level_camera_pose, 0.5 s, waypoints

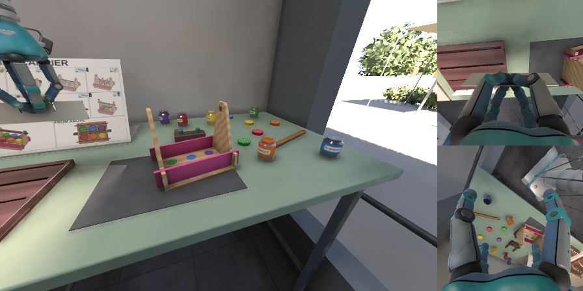R 276 -118 236, 0 100 0, -99 0 -14, 126, tips 0 -73 123, 72 0 123, 0 72 123, -72 0 123. L -338 59 276, -1 100 -1, 54 1 84, 2, tips 0 8 122, 8 0 122, 0 -8 122, -8 0 122. Base. Head -8 27. Camera 199, 0 46 89, 100 0 0
R569471309500600500401500486126t500500500i500500500m500500500r500500500 L415515319499600499554501584002t500500500i500500500m500500500r500500500 B500500500 E500500

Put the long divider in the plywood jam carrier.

L459501332499600500562501578000t500489493i482500488m500519488r519500488
